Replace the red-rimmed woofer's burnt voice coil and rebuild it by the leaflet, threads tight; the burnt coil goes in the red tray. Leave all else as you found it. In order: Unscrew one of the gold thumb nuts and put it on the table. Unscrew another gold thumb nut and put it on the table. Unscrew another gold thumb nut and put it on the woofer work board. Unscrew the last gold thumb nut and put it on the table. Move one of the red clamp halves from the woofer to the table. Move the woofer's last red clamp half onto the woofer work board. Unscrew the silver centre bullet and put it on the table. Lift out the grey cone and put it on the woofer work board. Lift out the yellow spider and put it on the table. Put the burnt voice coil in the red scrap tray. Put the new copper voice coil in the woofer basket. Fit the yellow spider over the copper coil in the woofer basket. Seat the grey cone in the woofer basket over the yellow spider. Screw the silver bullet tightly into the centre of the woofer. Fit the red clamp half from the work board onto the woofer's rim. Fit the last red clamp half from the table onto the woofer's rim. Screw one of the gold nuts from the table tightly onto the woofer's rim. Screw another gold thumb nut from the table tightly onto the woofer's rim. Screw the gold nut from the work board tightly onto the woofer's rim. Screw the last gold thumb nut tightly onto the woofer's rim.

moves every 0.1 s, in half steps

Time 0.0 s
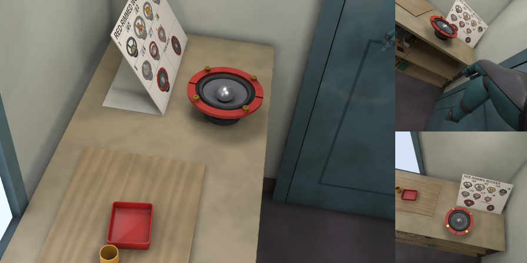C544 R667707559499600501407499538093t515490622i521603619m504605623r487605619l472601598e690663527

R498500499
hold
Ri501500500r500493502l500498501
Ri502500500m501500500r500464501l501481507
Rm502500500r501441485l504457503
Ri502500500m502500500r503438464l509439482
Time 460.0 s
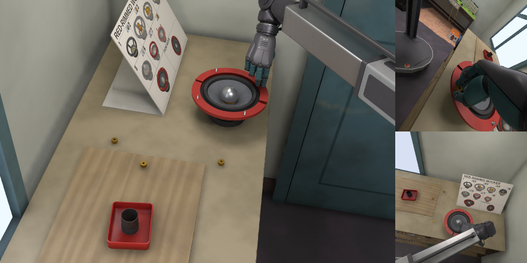C544 R566733551500600500473500404013t515533622i524561623m506561623r491532579l482532571e580680556

Rt502517493i499495498m499491496r500499496l501499496
Rl502499496
R498500499501524498500t502516494i499494499m499491497r500499496l502499496
R499498497501568498500r500499496l502500496
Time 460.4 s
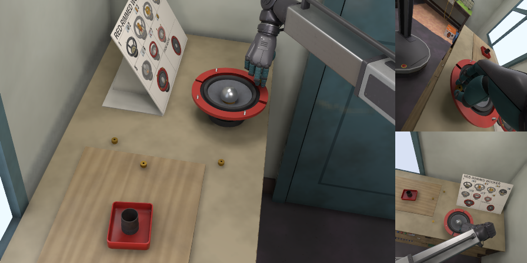C544 R566733551501600500460500408009t515536621i523561622m506559623r491530575l483531566e582680556

R499498497502600501500t501514495i499493499r500499496l501499496
R499498497502610501500t501517493i499492498m500491496r500499496l501499496
R499498497502610501500m500491496r500499496l501499496
R499498497502610501500r500499496
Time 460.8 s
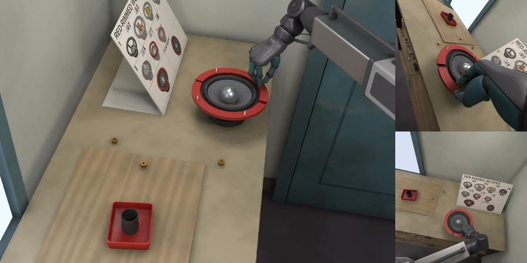C544 R566733551501600500406501467009t515535622i524560622m506558623r492529571l484530561e598680543

R497498496502612501500t501515494i499495498m500492496r500499496l500500497
R497498496502610501500t501514495i499496499m500493497r500499496
R497498496503612499500t501513495i499497499m500494497r500500496
R497498496503610499500t502519492i498493498m500490495r500500496l500501499
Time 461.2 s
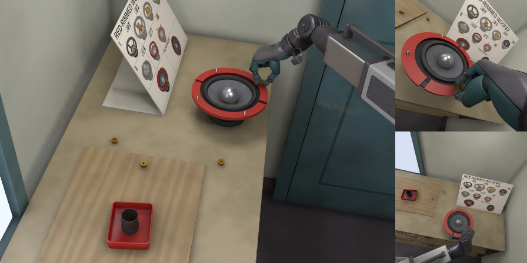C544 R566733551501600498408502538009t515536622i524561622m506559623r492528567l483530558e602679522

R497498496504608500500t502521491i498491498m499489495
R496498498504604500500m499488494r500500497
R496498498505604498500i498490497r500500497
R496498500504604497500t502518492i499491497m500489495
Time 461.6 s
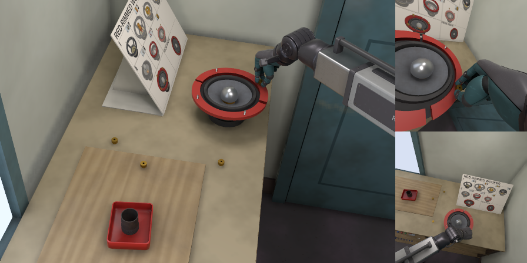C544 R566733551500600499463501593008t515537621i523560622m505559623r492528565l483531557e593679505

R496498500504606497500t501515494i499493498m500491496
R497498501504610497500t501516494i499492498m500490496
R496498503504610497500t502519492i498491498m500488495
R496498503501612498500i498490497
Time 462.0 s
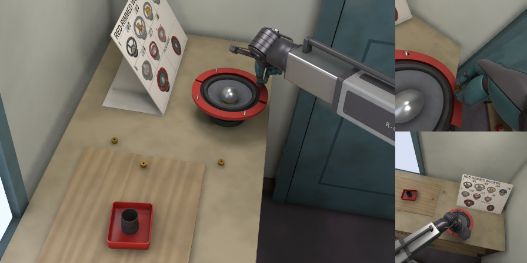C544 R566733551499600500550501586008t515536622i524560622m506559623r492528564l483531557e574680504

R496500503501612498500t501519492i498492497m500490495
R496500503501610498500t500515494i499494498m499492496l501500500
R496500503499610497500t500514495i499495499
R496500503499612497500t501517493i499493498m499490496
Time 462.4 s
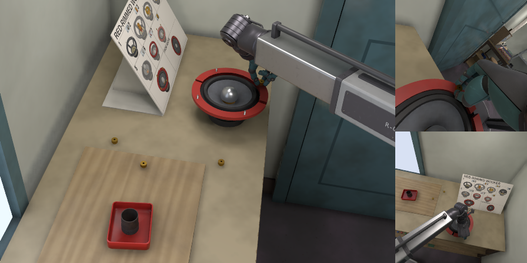C544 R565733551499600501595501531008t515536622i524560622m506559623r492528564l483531556e557680519

R499500502499598497500t501512495i499494498m500493497
R499500502497556496500t500503499i500498499m500498499r500501500l500500501
R497498501496518498500t500499500i500501500m501500500r500500501
Rm500501500r500500501
